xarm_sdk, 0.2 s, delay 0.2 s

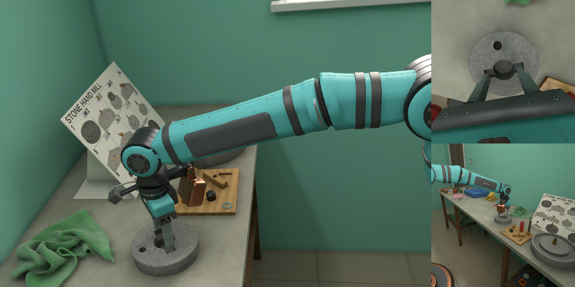R 769 134 62, 0 0 -100, 77 -64 0, 60. Camera 305 755 736, 38 -77 -51, -92 -38 -10
arm.set_servo_cartesian([768.9, 134.5, 61.6, 179.9, 0.1, 49.9])
arm.set_gripper_position(461)

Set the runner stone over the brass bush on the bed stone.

arm.set_servo_cartesian([771.1, 133.4, 38.5, 179.9, 0.2, 49.4])
